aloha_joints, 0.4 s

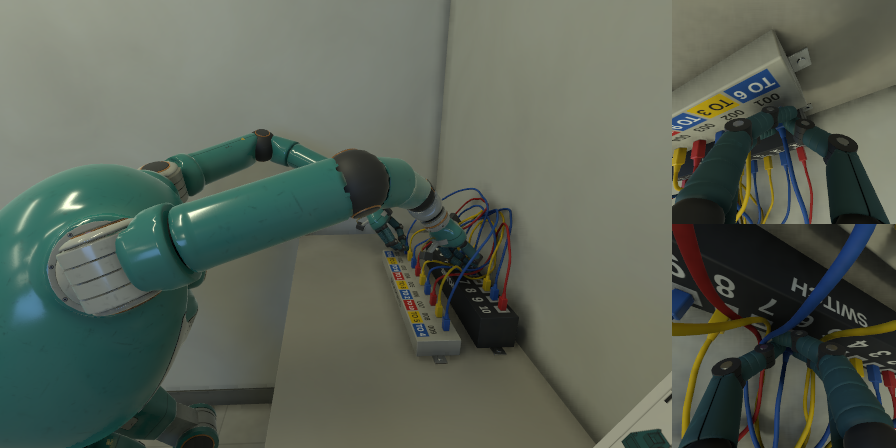R joints 134 37 -111 66 81 -53 -37, 762 -75 94, 62 -7 -78, -16 96 -21, 0, tips 0 -6 143, 12 -4 141, -12 15 148. L joints 123 65 -103 88 -99 34 104, 714 165 60, 58 -26 -77, 65 72 24, 0, tips 0 7 143, 12 5 142, -12 -15 146. Torso joints 351. Base. Camera 226 -723 479, 29 90 -33, 95 -31 -1
[2.154, 1.137, -1.801, 1.541, -1.725, 0.602, 1.812, 0.00, 0.000, 0.007, 0.143, 0.012, 0.005, 0.142, -0.012, -0.015, 0.146, 2.339, 0.653, -1.941, 1.151, 1.421, -0.924, -0.649, 0.00, 0.000, -0.006, 0.143, 0.012, -0.004, 0.141, -0.012, 0.015, 0.148, 0.351, 0.000, 0.000, 0.000]

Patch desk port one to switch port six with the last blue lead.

[2.161, 1.138, -1.798, 1.542, -1.713, 0.622, 1.803, 0.00, 0.000, -0.015, 0.129, 0.012, 0.015, 0.135, -0.012, 0.010, 0.135, 2.342, 0.652, -1.939, 1.151, 1.427, -0.934, -0.653, 0.00, 0.000, 0.012, 0.133, 0.012, -0.009, 0.139, -0.012, -0.009, 0.138, 0.352, 0.000, 0.000, 0.000]
